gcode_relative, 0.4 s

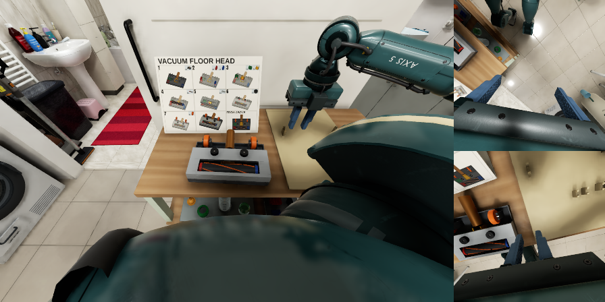R 268 -419 1019, 2 0 -100, -61 -79 -1, 26. L 363 203 1162, 0 0 -100, 0 100 0, 110. Base. Head -34 49. Camera 94 -44 1301, 55 -37 -75, -57 -82 0

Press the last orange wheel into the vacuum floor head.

T1 G91 G1 X-12.7 Y-8.6 Z8.0
